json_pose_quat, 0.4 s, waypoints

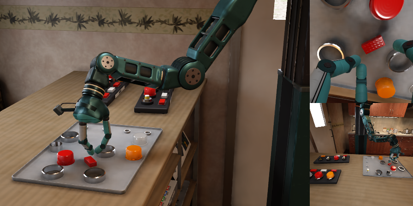R 551 213 904, -1 0 -100, -49 -87 0, 41, tips 0 -10 152, 57 33 152, -9 5 152. Base. Camera 390 1317 1405, -1 -95 -31, -100 2 -1
{"arm": {"position": [0.551, 0.213, 0.904], "rotation": [0.000, 0.968, -0.253, -0.003], "gripper": 0.041, "thumb": [0.000, -0.010, 0.152], "index": [0.057, 0.033, 0.152], "middle": [-0.009, 0.005, 0.152]}, "base": [0.000, 0.000, 0.000]}

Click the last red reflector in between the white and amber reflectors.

{"arm": {"position": [0.553, 0.213, 0.863], "rotation": [0.000, 0.965, -0.261, -0.002]}}
